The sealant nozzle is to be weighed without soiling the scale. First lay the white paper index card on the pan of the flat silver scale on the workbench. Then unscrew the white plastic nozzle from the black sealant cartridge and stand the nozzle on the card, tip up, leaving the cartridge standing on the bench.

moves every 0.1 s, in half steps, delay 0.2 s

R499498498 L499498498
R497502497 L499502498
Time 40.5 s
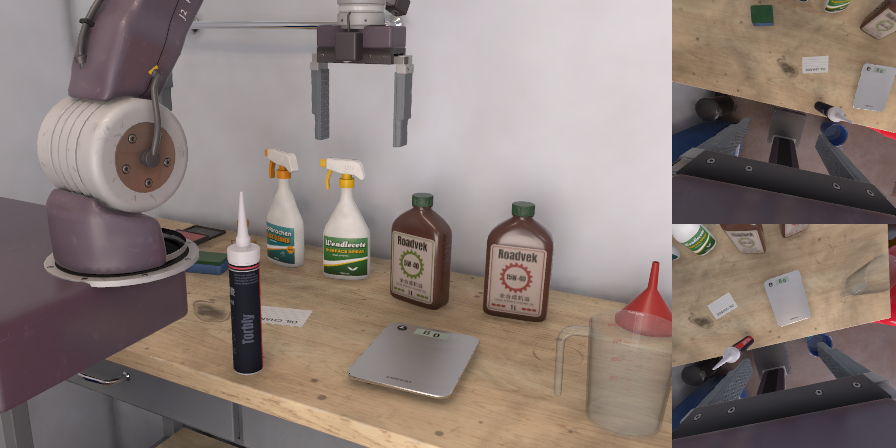C516 R508537481500600500587500451110e468463432 L421530516500600500587500451110e379458468

R497510497e500512500 L497512497e500512500
R499522498e500526500 L497524497e499526498
R497536500e500538500 L499534498e499538498
R497546500e500542500 L499544498e500542500
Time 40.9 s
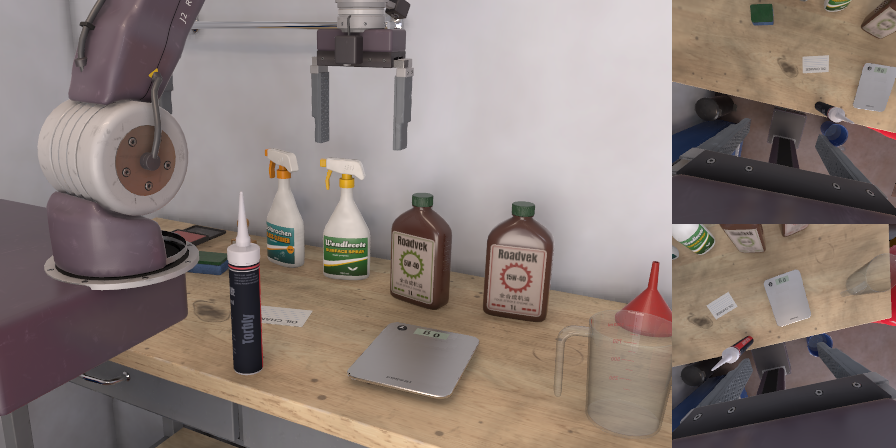C516 R508540481500600500587500451110e468465432 L421533516500600500587500451110e379460468

R499550498e500544500 L497552500e500544500
R499548498e500544500 L497550500e500544500
R497544497e500542500 L497544497e500542500
R497540497e499540498 L497540497e499542498
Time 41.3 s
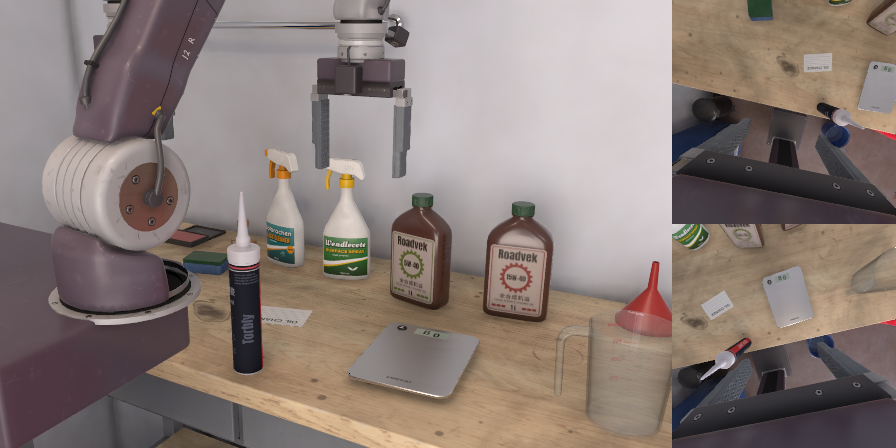C516 R508551481500600500587500451110e468474432 L421544516500600500587500451110e379469469

R497536497e499542498 L497536497e499542498
R499540498e500544500 L499540498e500544500
R499542498e500544500 L499544498e500544500
R499542498e500542500 L499544498e500542500
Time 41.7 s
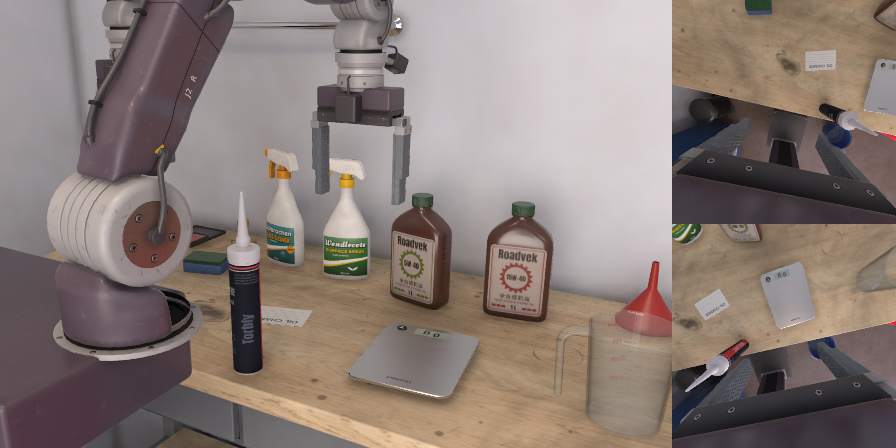C516 R508559481500600500587500451110e468483432 L421552516500600500587500451110e379478468

R497538500e499540498 L499538498e499540498
R496538498e500540500 L496538498e499540498
R497538497e499542498 L496536498e499542498
R499540498e500542500 L499538498e500544500
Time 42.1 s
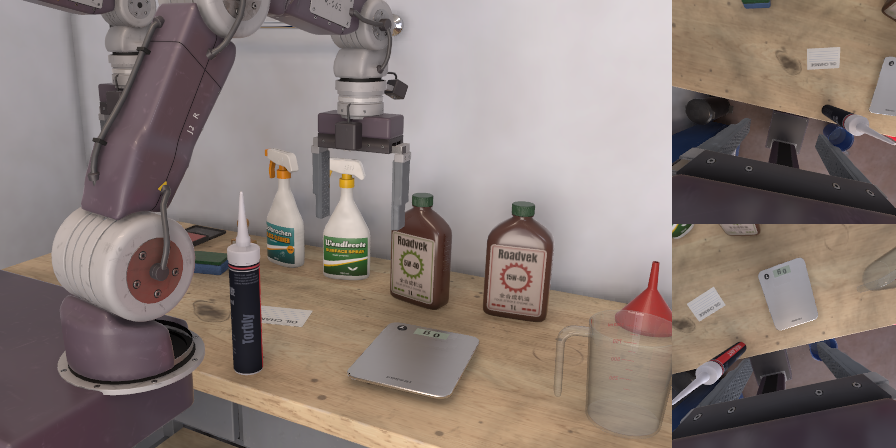C516 R508568481500600500587500451110e468492432 L421562516500600500587500451110e379487468

R499540498e500542500 L499540498e500542500
R499538498e500542500 L499540498e500542500
R499530498e499542498 L499532498e499542498
R499518498e499532498 L497520497e499532498
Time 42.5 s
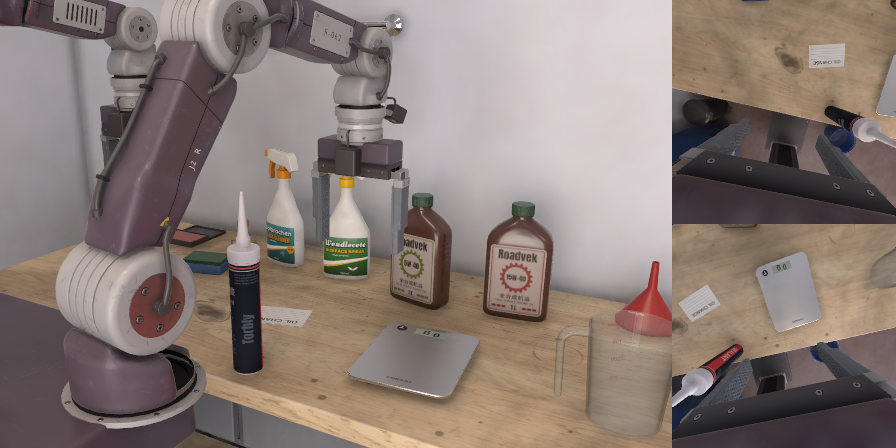C516 R508577481500600500587500451110e468501432 L421570516500600500587500451110e379496468

hold
hold
hold
hold
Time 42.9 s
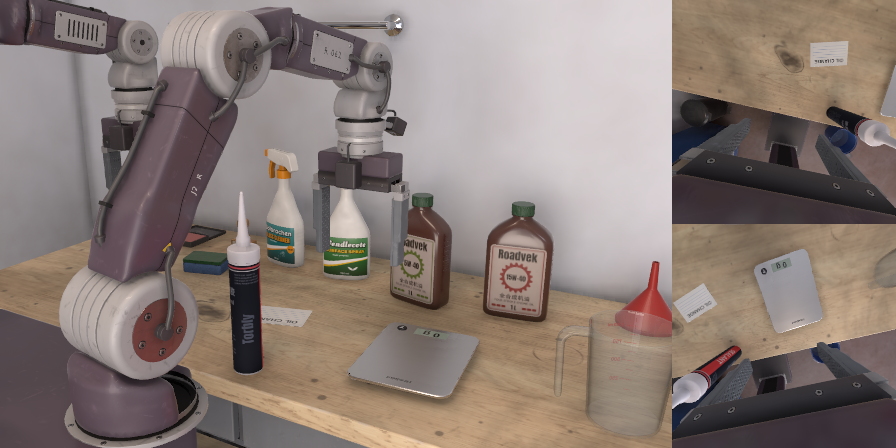C516 R508579481500600500587500451110e468505432 L421573516500600500587500451110e379500468

L500502500
R501500494 L508508507500506497500
R502500490 L517518512499514493497
R507500487 L529530520498524488500
R512498483 L537538527499530486495
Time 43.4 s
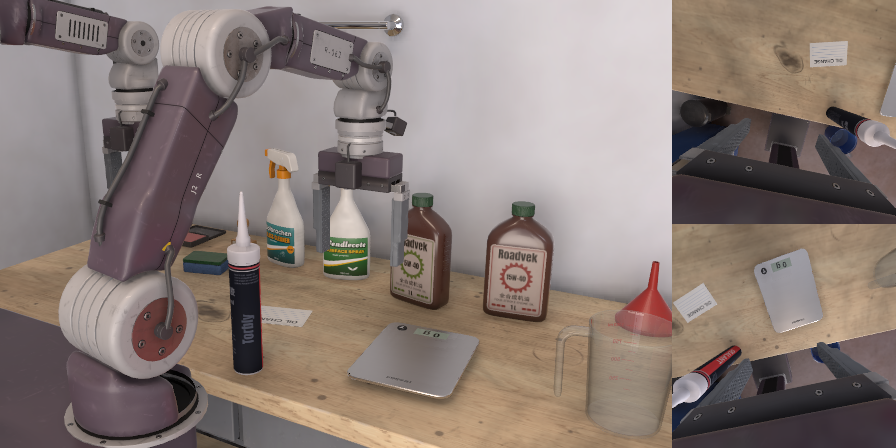C516 R509580481500600500587500451110e468505432 L422574517501600500585499448110e380501470

R515498478 L541542529499534483500
R517500473 L542542530501534482500
R520498471 L542542530502534483500
R523498468 L542542530503534482495
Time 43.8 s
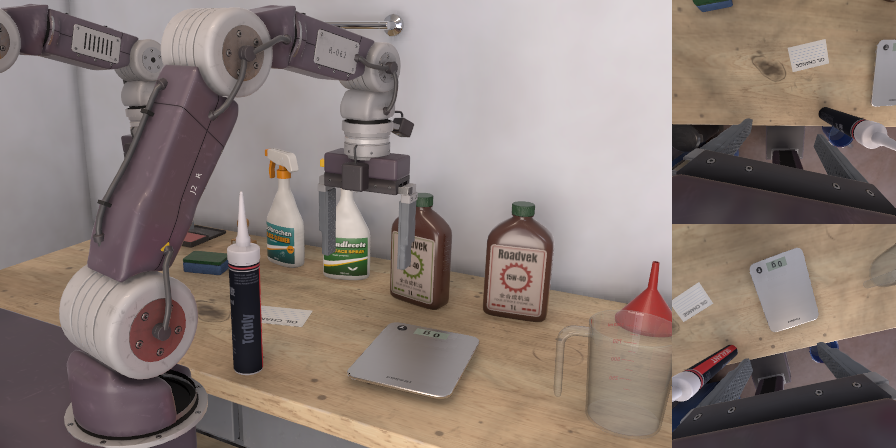C516 R512580477500600500587500451110e469505430 L430582523511599497571490431105e384504477

R524498466 L542540530505534481500
R524498466 L542540530505532481500
R524498466 L542540530505532481500
R522500467 L542542530508532481496
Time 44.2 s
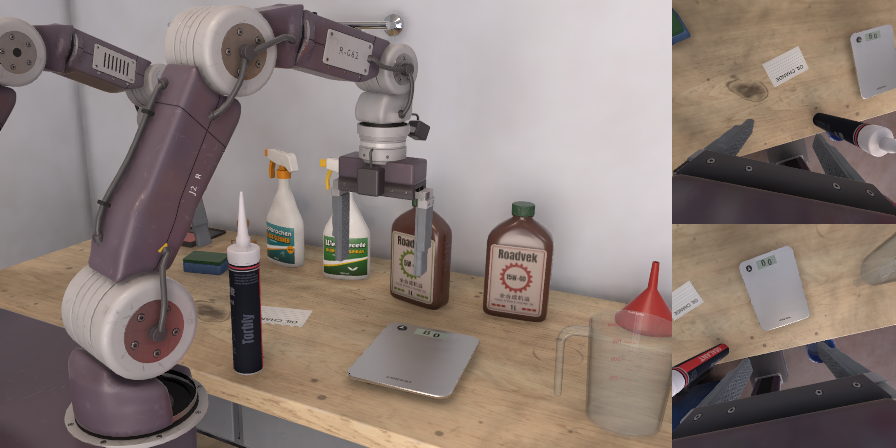C516 R517580470500600500587500451110e470504427 L439591529523597494550483415100e388509485

R522500467 L542542530508532481500
R524498466 L542540530509532480500
R525498467 L543540532509532480500
R525498467 L542540530509532480496
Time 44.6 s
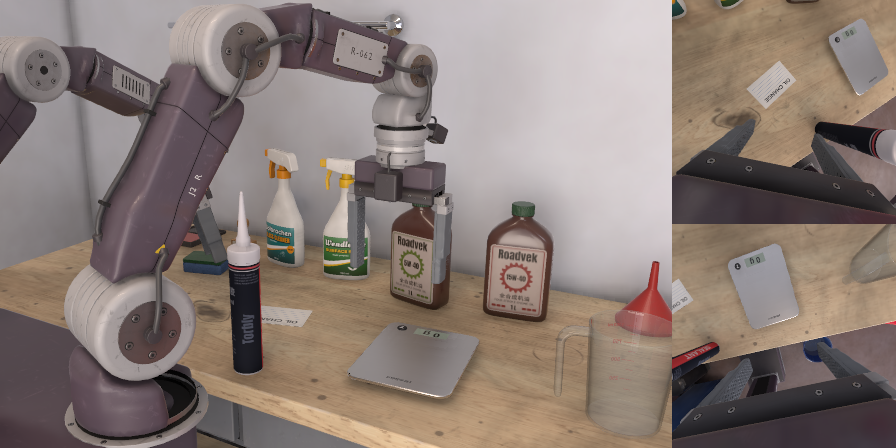C516 R522580464500600500587500451110e472504425 L449601536533594491526482405096e392516493

R522500467 L542540530512530480500
R522498467 L542540530514530479500
R521498468 L542542530514530479500
R519498472 L542546530514528479496
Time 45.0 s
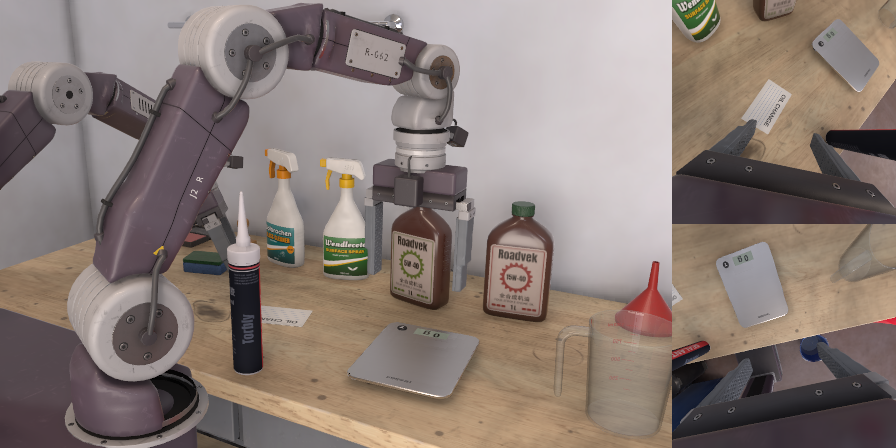C516 R528580457500600500587500451110e474504423 L458609543544589489502487401092e396526501

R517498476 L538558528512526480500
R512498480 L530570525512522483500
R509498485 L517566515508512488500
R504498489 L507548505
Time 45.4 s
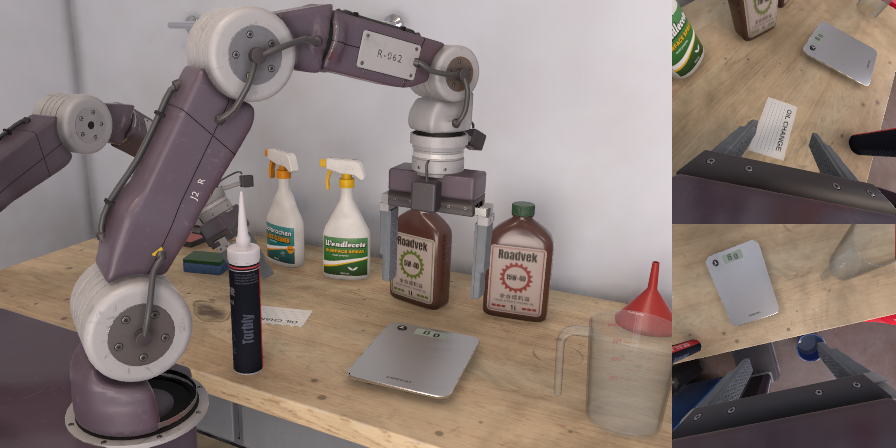C516 R532580451500600500587500451110e476505422 L466621549553584486480497402088e400540509

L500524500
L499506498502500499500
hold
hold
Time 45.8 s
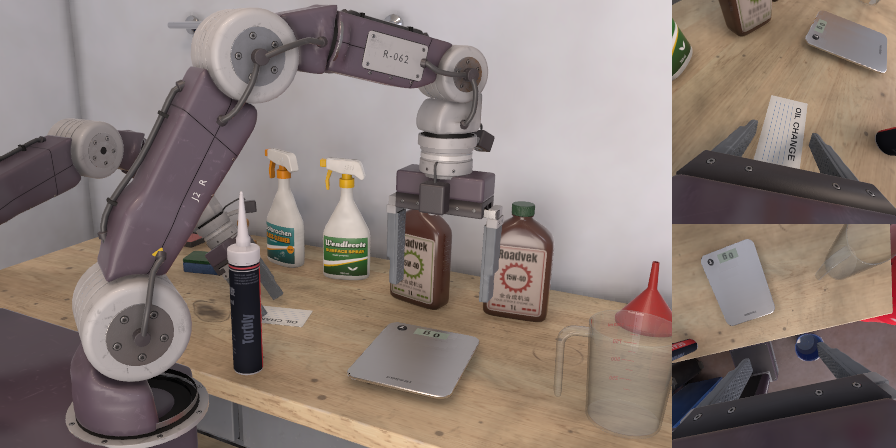C516 R533580450500600500587500451110e476505421 L468630550556582487477500403088e400545511

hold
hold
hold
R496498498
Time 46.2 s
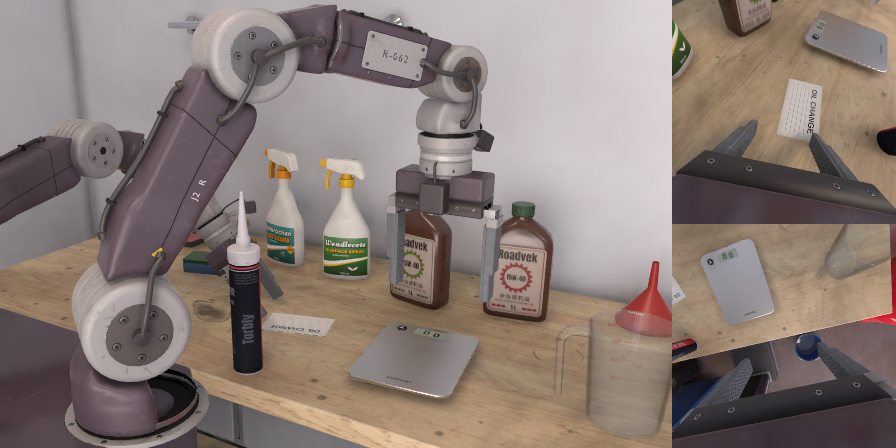C516 R533580450500600500587500451110e476505421 L468630550556582487477500403088e401544511

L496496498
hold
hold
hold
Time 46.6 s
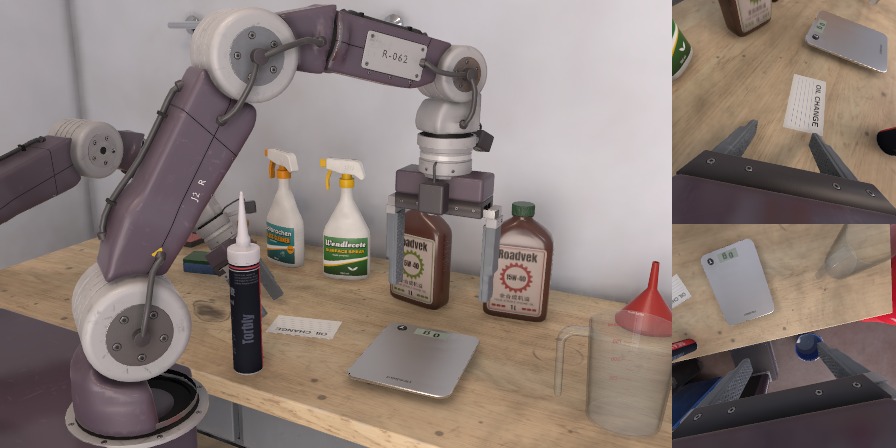C516 R533580450500600500587500451110e476505421 L468629550556582487477500403088e400544511

L510498490
L525496480499502496500
R497498497 L544494465498502494500
L555496456499500493500
L559496452498500491500
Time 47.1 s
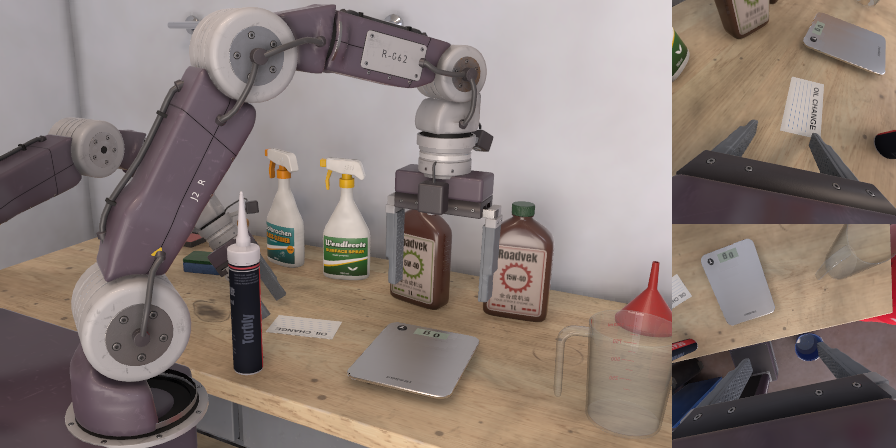C516 R533580450500600500587500451110e476505421 L472629548557581486476500403088e403544509

L555496456498500491500
L542498466498502494500
L528498477499502496500
L513498487
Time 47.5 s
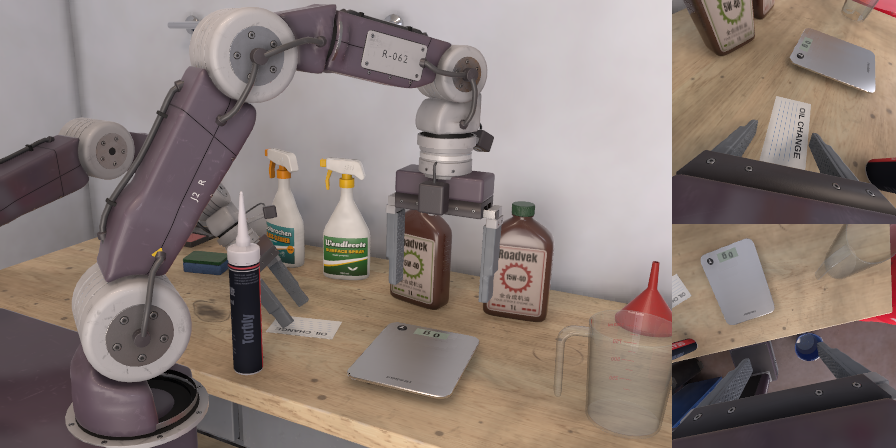C516 R533580449500600500587500451110e476505421 L484629538561578485476500403088e408544505

hold
hold
hold
hold
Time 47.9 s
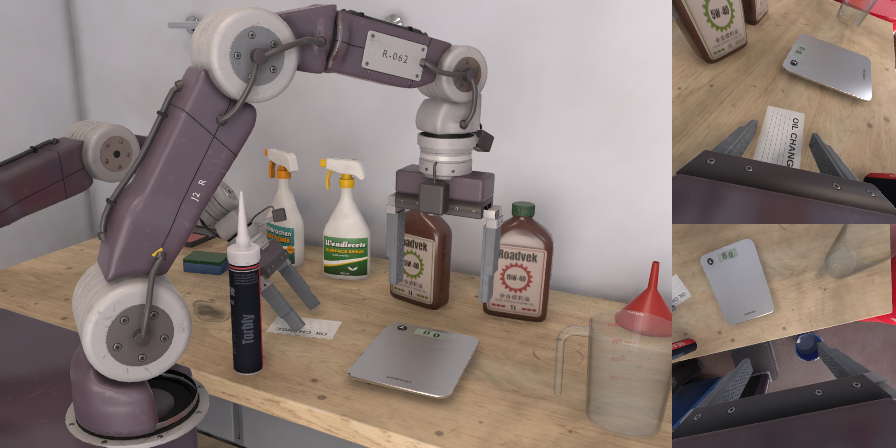C516 R533580449500600500587500451110e476505421 L487629536562577484475500403088e409544505

hold
L498502501
L500508500
L500510500
L499510498
L499508498
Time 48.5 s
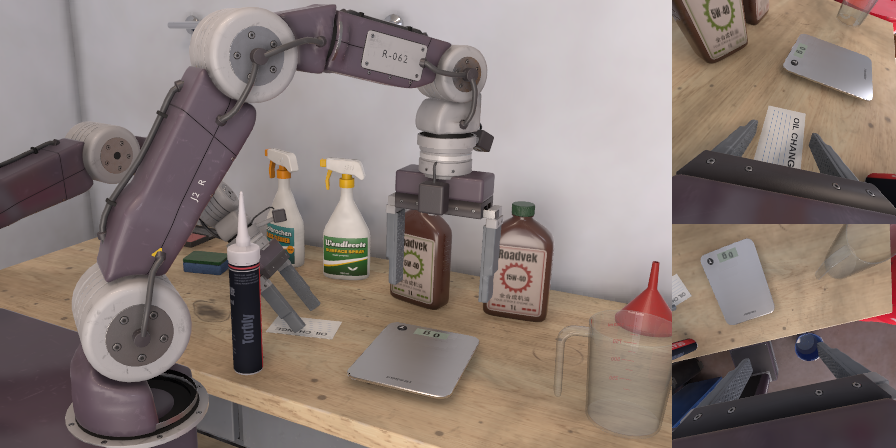C516 R533580450500600500587500451110e476505421 L487630536562577484475500403088e409546505

L497506500
L497504500
L497504500
L497504500
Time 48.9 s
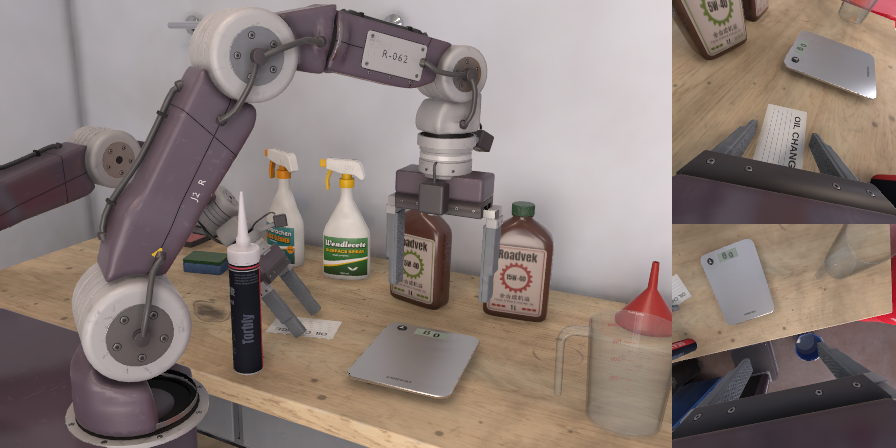C516 R533580450500600500587500451110e476505421 L487632536562577484475500403088e410547505

L497504500
L497504500
L497498500
hold
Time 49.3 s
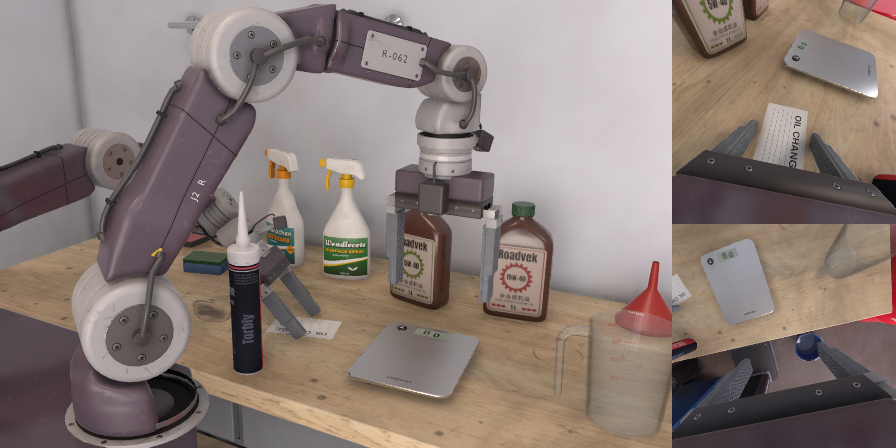C516 R533580449500600500587500451110e476505421 L487633536562577484475500403088e410548506

hold
hold
hold
hold
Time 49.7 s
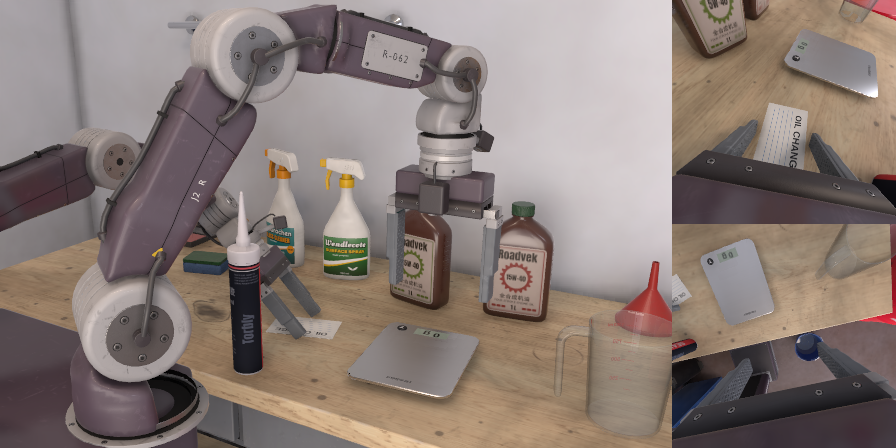C516 R533580450500600500587500451110e476505421 L487633536562577484475500403088e410547505

L499498498500500500492
hold
hold
L497498500
L497498500502498499495
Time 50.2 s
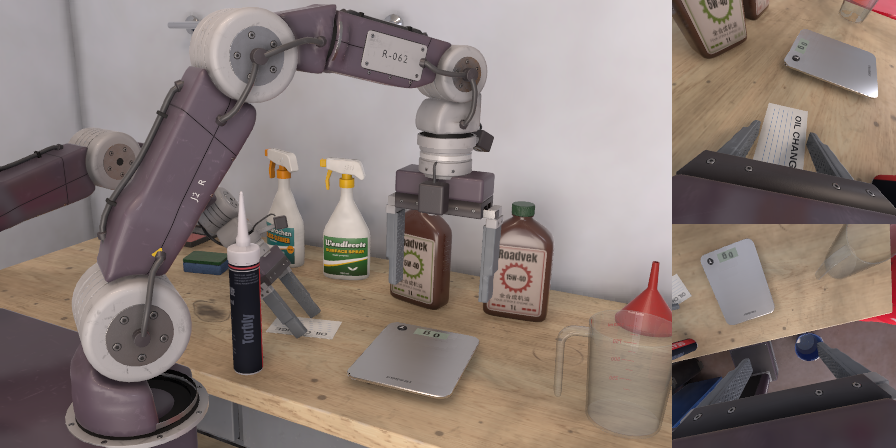C516 R533580450500600500587500451110e476505421 L488633536562577484475500403080e410547505

hold
L497498500500500500500
hold
hold
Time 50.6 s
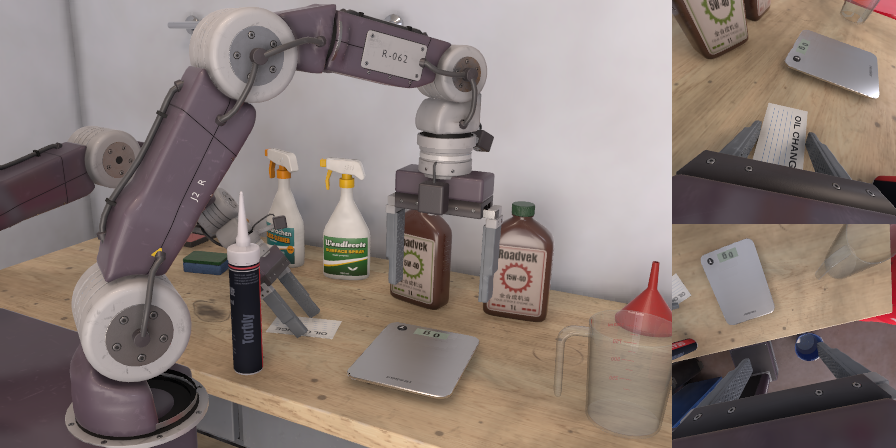C516 R533580449500600500587500451110e476505421 L487633537562577485476500403076e410547505

hold
hold
L497480497
L502462496
L522448482501498504500
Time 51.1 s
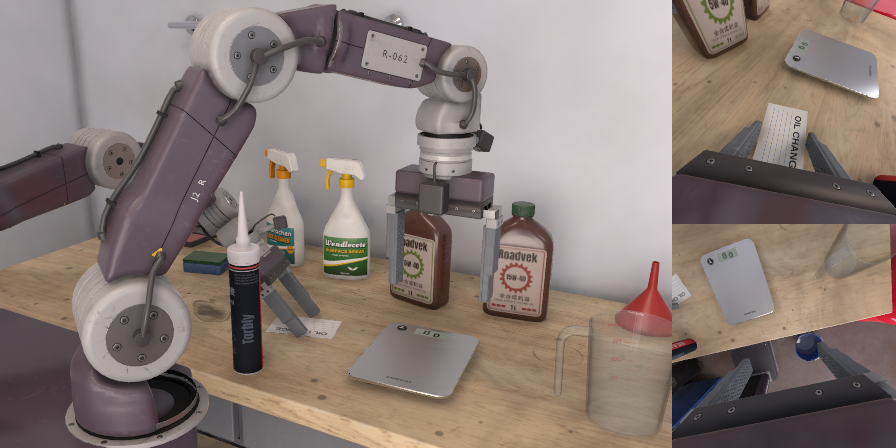C516 R533580450500600500587500451110e476505421 L487631537562577485476500403076e409546505

L545442467503496507500
L560436457506492508500
L566434455508488507500
L566430455508484504500
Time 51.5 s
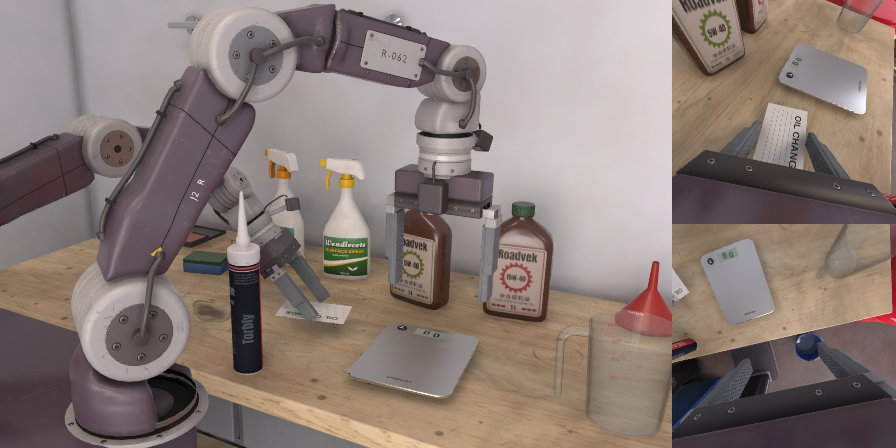C516 R533580450500600500587500451110e476505421 L496620531559580488479502402076e413540498

L564426459508482501500
L563424457507480497500
L563424457508478494500
L567430452505476491500
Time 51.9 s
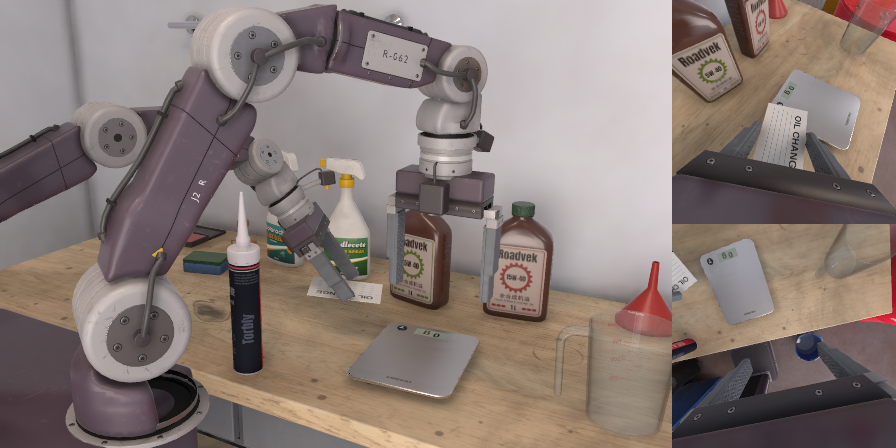C516 R533580449500600500587500451110e476505421 L510605522559581501491507401076e418534487

L570442449503472488500
L564474446500468487500
L557510447496466488500
L541550452491466492500
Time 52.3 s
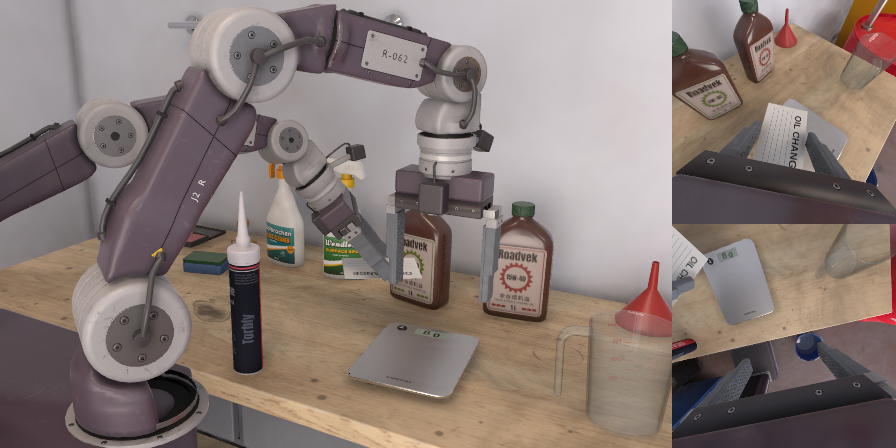C516 R533580449500600500587500451110e476505421 L525594511562577515512510401076e423534477

L526580459490470498500
L515596465492474499500
L511600468492478499500
L507592474493482498500
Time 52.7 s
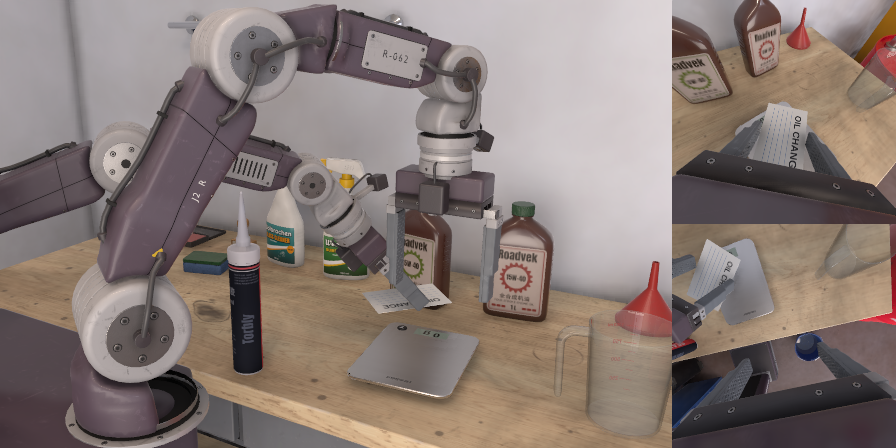C516 R533580450500600500587500451110e476505421 L532609502560576524533504406076e430544470

L505578481496488498500
L500554490499494498500
L496532495499498498500
L494514499
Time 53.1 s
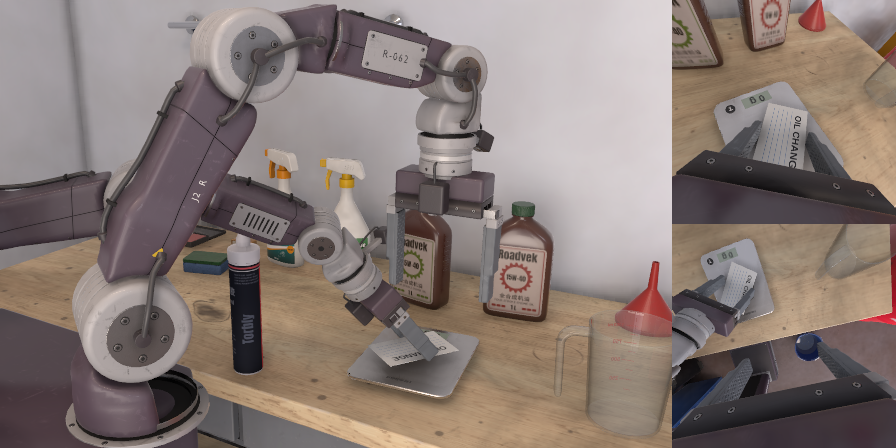C516 R533580449500600500587500451110e476505421 L534626498558577527542501409076e434554467

hold
hold
hold
L497496500500500500512
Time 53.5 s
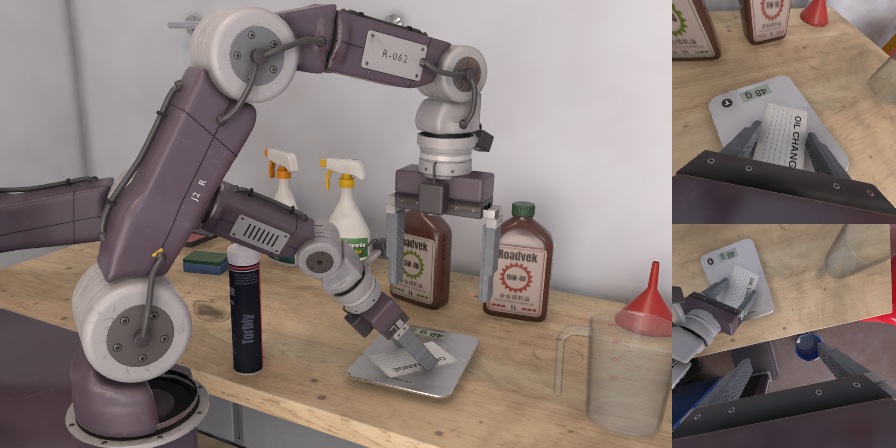C516 R533580449500600500587500451110e476505421 L533628498558577527542500409076e434555467

hold
hold
hold
R494496499500502500500 L496494498
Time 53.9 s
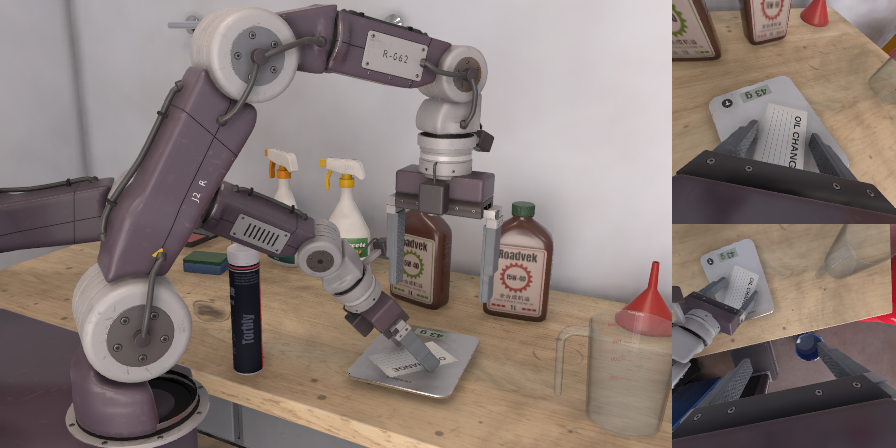C516 R533580450500600500587500451110e476505421 L533628498558577527542500409088e434555467

R482490509500508500500 L493476495
R466484522500516500494 L485458491
R446474535500526500500 L459454474495504504500
R433468544500534500489 L430460454491508508500
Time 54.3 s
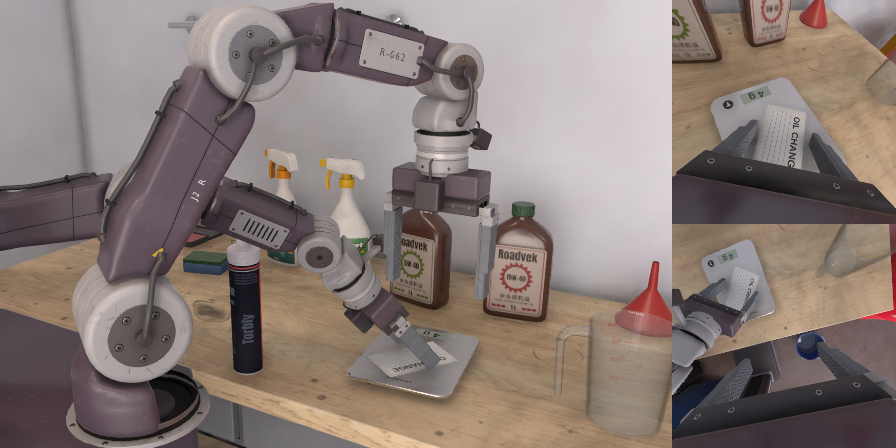C516 R530578452500600500584500446110e474504422 L533624498558577527542500409088e433550467

R426464549500538500500 L413476439488512510500
R425464550500538500496 L406492434484514513500
R429464552500538500500 L405500433483514514500
R429466552501540502496 L405502433483514514500
